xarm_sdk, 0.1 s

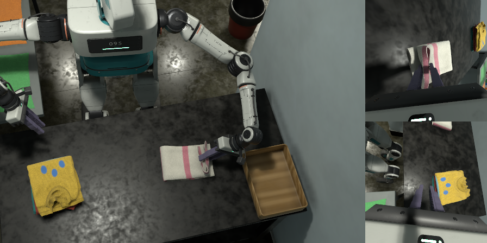R 373 -315 171, 21 41 -89, 98 -9 19, 21. L 515 325 42, 0 -63 -78, -2 -78 63, 24. Base. Camera 1182 7 1882, -41 12 -90, 13 99 7
right.set_servo_cartesian([372.5, -315.5, 171.0, 168.1, -24.7, 89.8])
right.set_gripper_position(139)
left.set_servo_cartesian([515.4, 324.8, 42.2, 141.1, -0.8, -1.1])
left.set_gripper_position(157)
base.move(0.0, 0.0, 0.0)

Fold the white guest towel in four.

left.set_servo_cartesian([514.9, 328.0, 43.0, 141.9, -1.1, -1.0])
left.set_gripper_position(221)
base.move(-0.1, 0.0, 0.0)
